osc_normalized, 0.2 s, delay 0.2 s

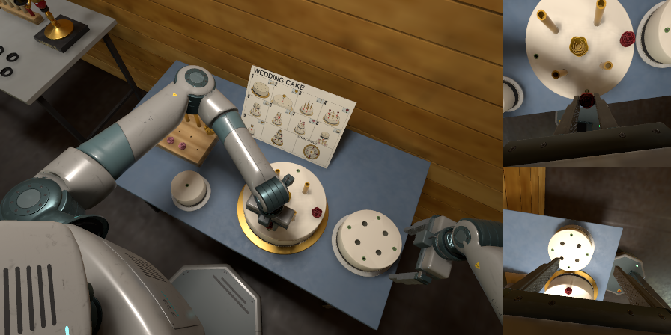R 592 -346 296, -4 14 -99, -97 -26 0, 128. L 436 -10 183, 0 0 -100, 26 -97 0, 34. Base. Camera 231 -172 1116, 30 33 -90, 69 -72 -3

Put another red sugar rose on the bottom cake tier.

[0.000, 0.000, 0.000, 0.000, 0.000, 0.000, -1.00, -0.005, -0.002, -0.042, 0.000, 0.000, 0.000, 0.53, 0.000, 0.000, 0.000]
